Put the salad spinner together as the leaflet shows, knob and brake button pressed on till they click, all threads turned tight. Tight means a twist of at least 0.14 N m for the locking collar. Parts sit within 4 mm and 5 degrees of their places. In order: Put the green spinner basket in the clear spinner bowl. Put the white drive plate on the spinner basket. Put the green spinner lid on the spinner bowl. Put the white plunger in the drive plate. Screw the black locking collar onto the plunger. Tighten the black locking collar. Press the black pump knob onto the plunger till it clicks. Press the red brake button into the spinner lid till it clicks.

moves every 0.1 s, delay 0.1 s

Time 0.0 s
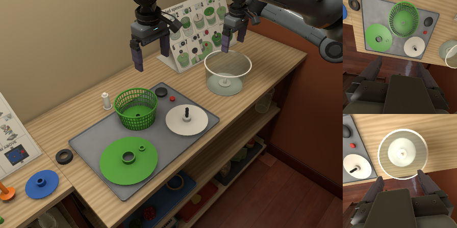C546 R559645490500600500571500570094e629613438 L483617424500600500571500570094e493521356

hold
B501501497
B502503489
B505506477
B507509466
B509512456
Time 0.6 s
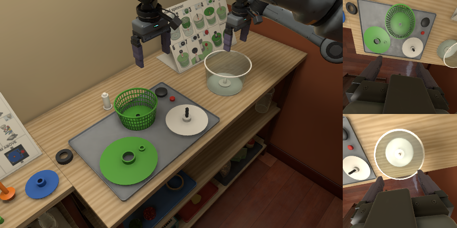C546 R563645493500600500575500566094e630613437 L484617431500600500575500566094e491521361

B511514447
B513516439
B515518433
B516519428
B517519425
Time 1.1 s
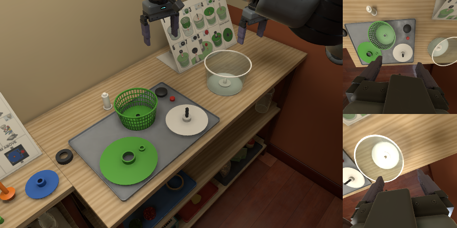C546 R581645503500600500588500548094e634613434 L490617461500600500588500548094e482521389

B517520424
B516520425
B516519427
B516518430
B514517435
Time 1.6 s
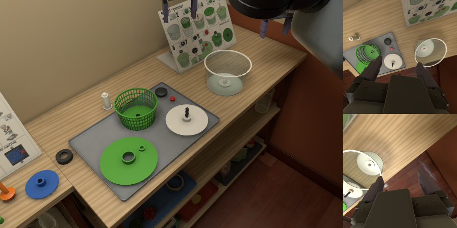C546 R607645510500600500598500520094e638613429 L508617496500600500598500520094e480521429

B512515443
B511513451
B509510460
B506508470
B503505481
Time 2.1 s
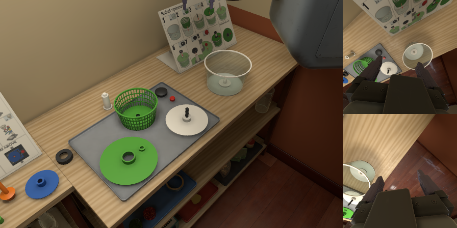C546 R626645511500600500600500501094e640613424 L526616516500600500600500501094e486521458

B501502492
hold
hold
hold
hold
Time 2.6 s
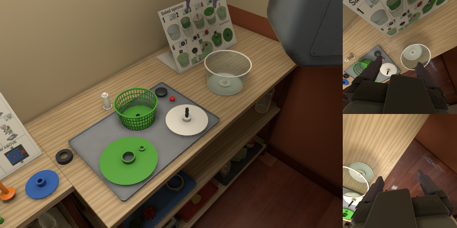C546 R628645510500600500600500499094e640613424 L528617517500600500600500499094e487521462

L495504493500500500460
L488510485500500500460
L478518475500499500460
L471524467
L467527461500499500500
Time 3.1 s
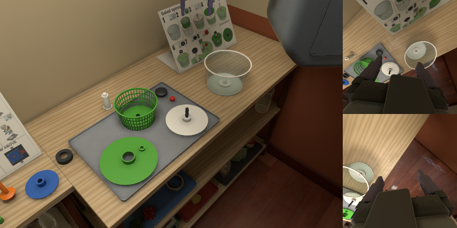C546 R628645510500600500600500499094e640613424 L521622509500600500600500500093e480523458

L467527460500499500460e465512471
L466528459500498500500e469511470
L466529460e467519465
L466528460499499500500e469522463
L500500500500500500500e500501500
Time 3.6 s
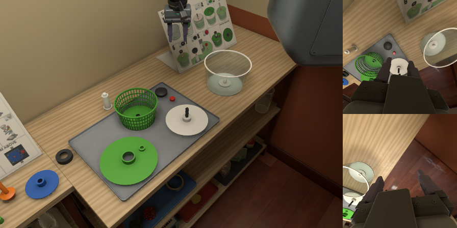C546 R628645510500600500600500499094e640613423 L502638487500600500600500502046e461532442

Le512490516
hold
hold
hold
R501499501 L500500501
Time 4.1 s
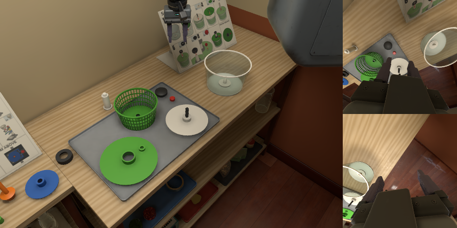C546 R628646510500600500600500499094e640613423 L504637489500600500600500502046e460531441

R507501500500502500500 L495504494
R516503501500504500500 L489509487
R529505502500506500500 L481516477500499500500e482516476
R539506503500509500500 L473523468
R544505503500510500500 L469527462500499500500
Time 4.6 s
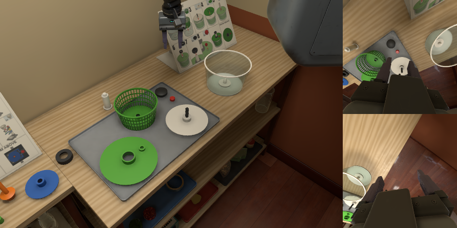C546 R638647511500600500600500491094e643613423 L497642482500600500600500503046e456535436

R543502503500510500500 L467527462500499500500
R533500503500508500500 L466527461500499500500
R521500502500505500500 L466527460500499500500
R509500501 L467527460500498500500
L467527461
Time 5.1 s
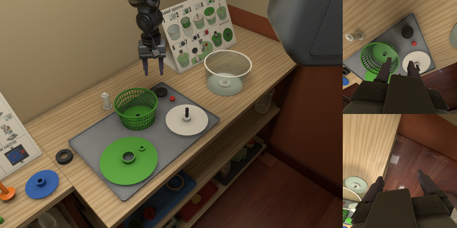C546 R655648512499600500597501477094e649613424 L479657460500600500600500505046e446541414

L467526462500499500500
L470524466500499500500
L478518474
L486511483
R500500500 L493505492
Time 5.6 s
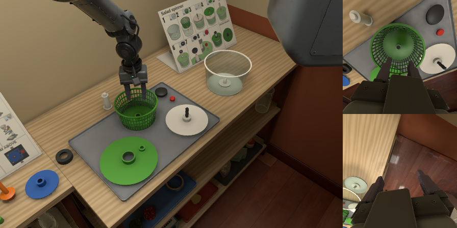C546 R655648512499600500597501477094e649613424 L463670442500600500600500506046e443543399

L498502498
hold
hold
hold
L500508503
L500518506
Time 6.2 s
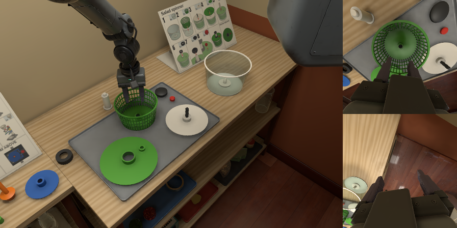C546 R655648512499600500597501477094e649613424 L462671441500600500600500506046e443543397

L500532509e507518528
L499542512e510527532
L501546508e512530530
L501541505500500500474e513528526
R500500500 L500529502
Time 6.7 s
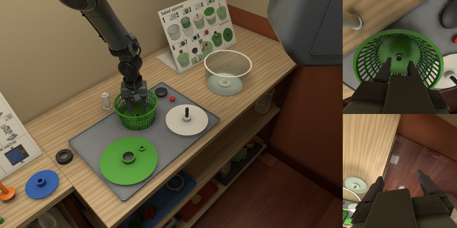C546 R655648512500600500597500477094e649613424 L462691446500600500600500506046e447554412

L500517501
L499508500
hold
hold
hold
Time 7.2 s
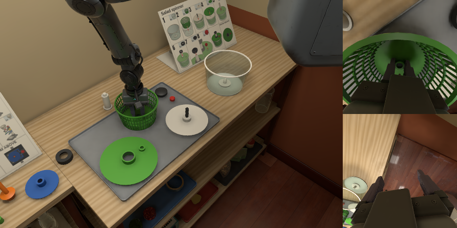C546 R655648512499600500597500477094e649613424 L462698446500600500600500506026e450560417

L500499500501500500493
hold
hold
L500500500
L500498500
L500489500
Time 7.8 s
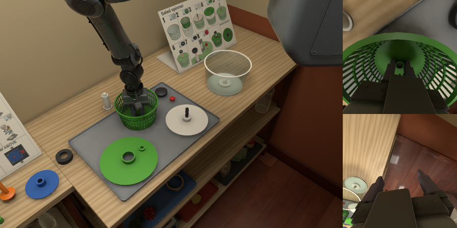C546 R655648512499600500597501477094e649613424 L462698446500600501600500506026e450560417

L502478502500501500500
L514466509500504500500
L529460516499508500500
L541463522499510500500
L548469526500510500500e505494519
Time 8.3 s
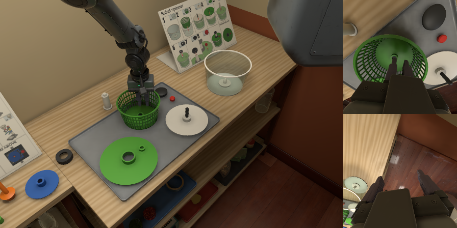C546 R655648512499600500597501477094e649613424 L471682451500600500600500498019e447553413

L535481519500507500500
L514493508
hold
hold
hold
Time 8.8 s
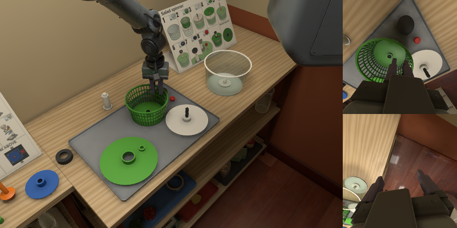C546 R655648512499600500597500477094e649613424 L483675457500600500600500490019e449551419

L498491498500501500527
L494483494500503500500
L482485483500504500500
L474492474500505500500
L476499475499505500500
